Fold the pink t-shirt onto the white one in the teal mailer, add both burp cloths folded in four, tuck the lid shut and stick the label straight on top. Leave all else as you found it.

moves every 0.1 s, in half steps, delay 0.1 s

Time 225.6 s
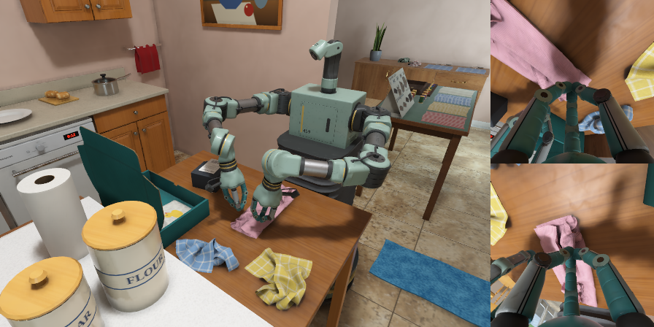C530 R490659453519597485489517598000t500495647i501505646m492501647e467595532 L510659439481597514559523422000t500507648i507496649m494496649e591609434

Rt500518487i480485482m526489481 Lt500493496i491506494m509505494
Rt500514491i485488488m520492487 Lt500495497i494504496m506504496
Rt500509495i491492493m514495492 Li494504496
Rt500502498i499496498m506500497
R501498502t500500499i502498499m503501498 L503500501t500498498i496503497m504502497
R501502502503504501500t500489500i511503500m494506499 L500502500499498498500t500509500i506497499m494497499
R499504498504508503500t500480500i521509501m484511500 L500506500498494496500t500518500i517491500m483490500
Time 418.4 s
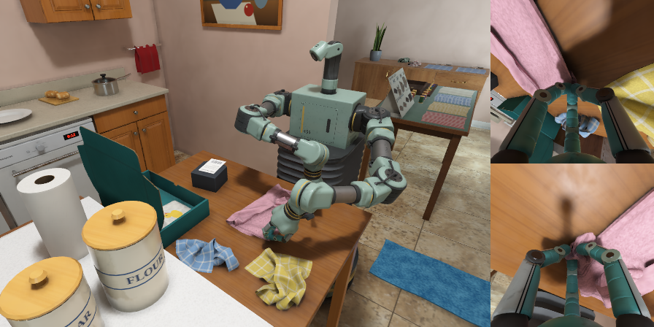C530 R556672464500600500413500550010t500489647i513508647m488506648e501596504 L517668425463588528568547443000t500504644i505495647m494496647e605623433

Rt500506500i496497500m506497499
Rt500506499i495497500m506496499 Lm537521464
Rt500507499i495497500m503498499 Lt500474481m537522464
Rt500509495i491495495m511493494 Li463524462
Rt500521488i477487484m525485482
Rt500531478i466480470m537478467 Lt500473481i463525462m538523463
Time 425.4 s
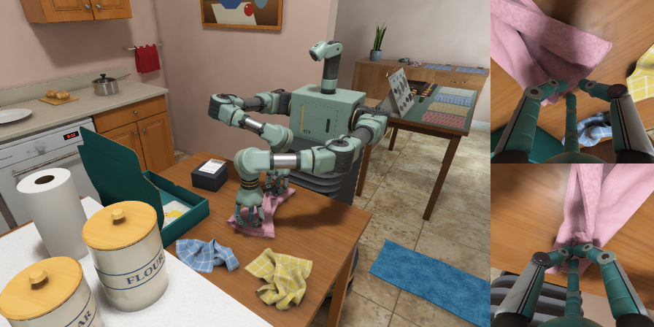C530 R528666485500600500428500569003t500493648i509506647m493507648e474591526 L501664439500600499575500434027t500523646i517489647m482488647e571606448

L542486490500512500500m496499500
L546494488500512500500t500500501m499501500
L547498487502512499500t500499501i500501500
L547500487502512499500m501501500
L547502487500510500500t500499500
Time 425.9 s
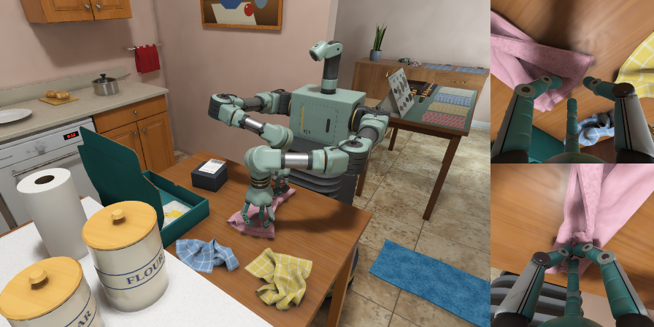C530 R528666485500600500428500569003t500493648i509506647m493507648e474591526 L509662436500600500569500428039t500528647i523486647m476486647e579604443

L546504488500510500500t500499500
L539504489t500499500m501501500
L530504492500506500500
L518500496i500500499
hold
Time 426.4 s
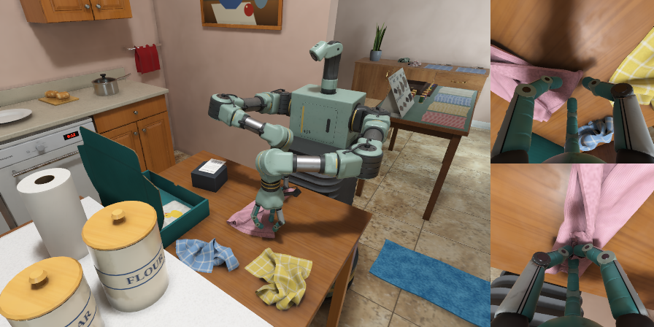C530 R528666485500600500428500569003t500493648i509506647m493507648e474591526 L517663434500600500565500424037t500526647i523487647m477487647e587604438

Le498512501
hold
hold
hold
hold
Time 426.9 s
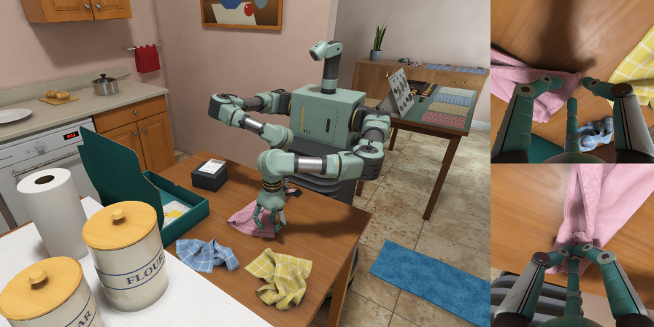C530 R528666485500600500428500569003t500493648i509506647m493507648e474591526 L517663433500600500565500424036t500526647i523487646m477487647e588606438

hold
L502498504
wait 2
R502494499500498500500 L502500504
R504488498 L500504504
R505482493500496500500 L498508505
R511478490500496500500 L497512508
R513476485500494500500 L497514508
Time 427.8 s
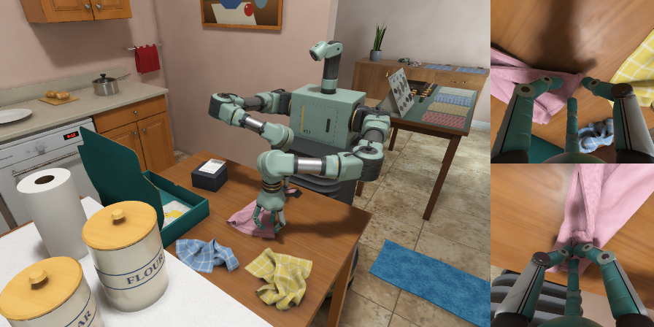C530 R529664484500600500427500568003t500493648i509506647m493507648e474590526 L517664434500600500565500424036t500526647i523487646m477487647e588606438

R516476483500494500500 L499518507
R518480482 L500518504
R518482482500496500500 L499520503
R520486481500496500500 L499520503
R520488481498496501500 L501520502
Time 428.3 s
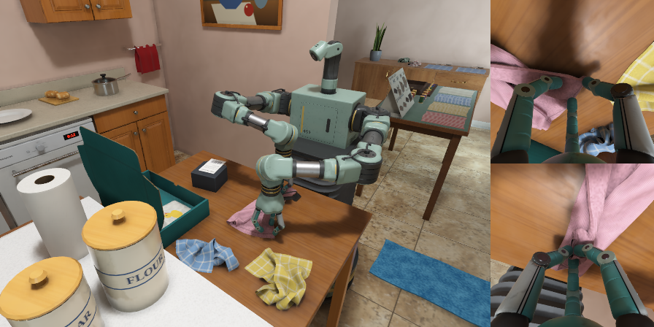C530 R532661480500600500424500566003t500493648i509506647m492507648e478588523 L517669435500600500565500424036t500526647i523487646m477487647e587609438

R519492484498496501500 L501518502
R514494488 L503512501
R510496493500498500500 L501508502
hold
hold
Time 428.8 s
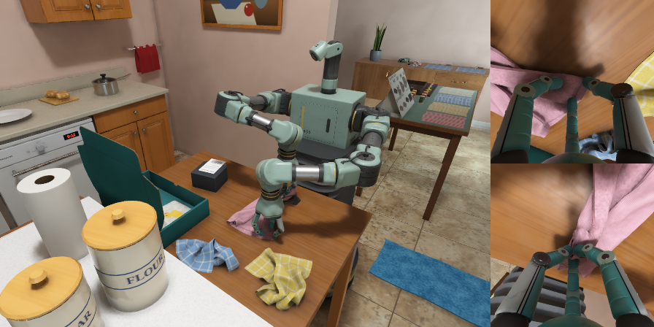C530 R535660477500600500423500564003t500493648i509506647m492507648e481587520 L517672435500600500565500424036t500526647i523487646m477487647e587611438

hold
hold
hold
Lm500500499
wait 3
Li500500501m500500501
hold
hold
Lt500495500i496503500m504502500
Li495503500m505503500
Lt500495500
Lt500495500i495503500m505503500
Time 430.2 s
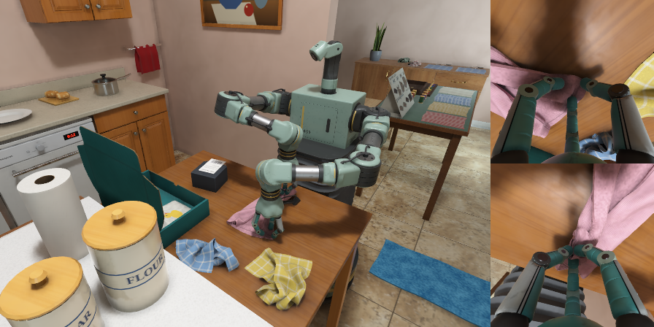C530 R535660477500600500423500564003t500493648i509506647m492507648e481587520 L517672435500600500565500424028t500522647i519489647m481489647e587612438

Lt500495500i495503500m505503500
Lt500495500i495503500m505503500
Lt500495500i495503500m505503500
Lt500495500i495503500m505503500
Lt500495500i495503500m505503500
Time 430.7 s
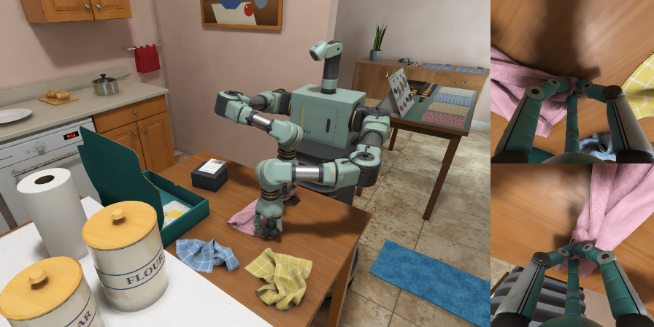C530 R535660477500600500423500564003t500493648i509506647m492507648e481587520 L516672435500600500565500424013t500515647i513493647m487493647e587612438

Lt500495500i495503500m505503500
Lt500494499i494503499m506503499
Lt500494500i493504499m506504499
Lt500493499i497502498m507504498
L503500501t500497498i495503497m505503497
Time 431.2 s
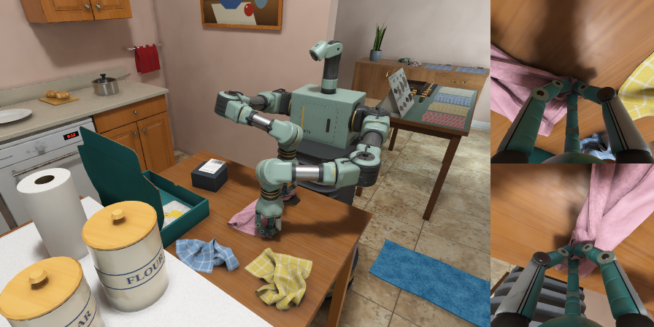C530 R535660477500600500423500564003t500493648i509506647m492507648e481587520 L516672435500600500565500424006t500510648i510494649m490495649e587611438

Lt500484491i479512487m521512487
Lt500474483i466519474m533519473
Lt500468477i460522463m539523463
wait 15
R505498497 L501498502501498502500
R509498496 L502494499504498504500
R517498489500498500500 L504492498506496508500
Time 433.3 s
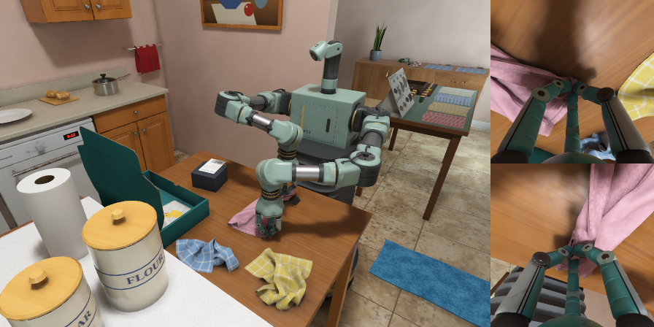C530 R535660477500600500423500564002t500493648i509506647m492507648e481587520 L517672435499600500565500424003t500509647i509496648m492496648e587611438

R521500485 L503488496508494512500
R525500483500496500500 L503486496511494513500
R525502483 L502484495511494513500
R525504483500496500500 L502484495512494514500
R525506483 L502488495512492514500
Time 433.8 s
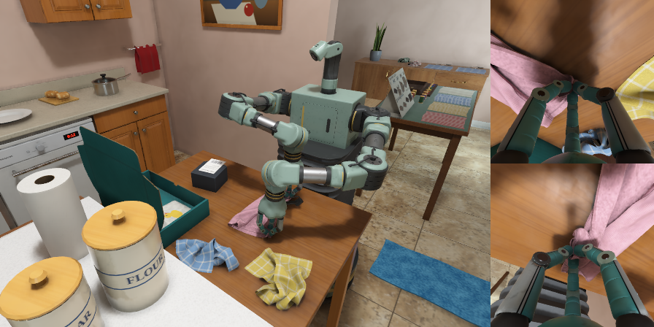C530 R539660473500600500422500562002t500493648i509506647m492507648e485587516 L517670434492599506567510427002t500509647i509496648m492496648e591613436

R525508483498496501500 L502490495512492514500
R526508485498496501500 L502490495514492515500
R524510486497496499500 L504490494513494516500
R524512486499496498500 L504492494515494517500
R522516487 L504492496514494515500
